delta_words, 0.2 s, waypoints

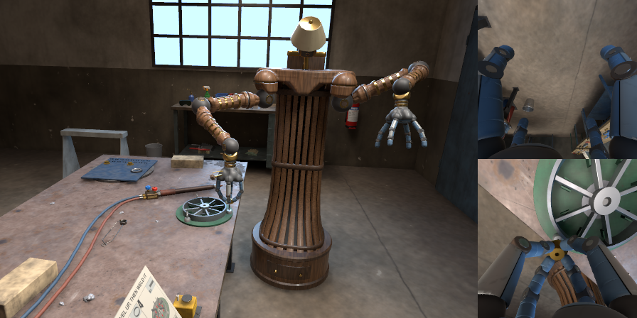R -30 727 1570, 0 100 0, 9 0 100, 24, tips 0 -21 178, 23 -2 178, 2 22 179, -23 2 179. L 794 409 1556, -2 95 -32, 75 23 63, 195, tips 0 110 179, 110 0 179, 0 -110 179, -110 0 179. Base. Camera 1571, 1 31 95, 100 -3 0

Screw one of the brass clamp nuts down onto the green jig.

R left 1 down 1 ccw 4 close 15t500519488i470502480m499469480r530498480 L right 0 tipaway 0 B500500500
